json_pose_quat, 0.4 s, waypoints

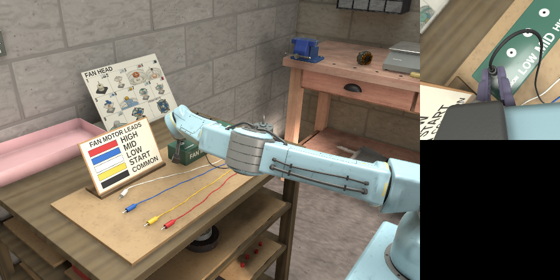R 857 -63 897, 56 -52 -64, -68 -74 0, 12. Base. Camera 18 790 1484, 57 -69 -45, -77 -64 0
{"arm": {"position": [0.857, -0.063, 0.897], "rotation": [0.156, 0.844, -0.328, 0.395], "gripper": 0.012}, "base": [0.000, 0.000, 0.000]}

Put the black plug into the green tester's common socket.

{"arm": {"position": [0.857, -0.063, 0.882], "rotation": [0.156, 0.844, -0.328, 0.394], "gripper": 0.000}}
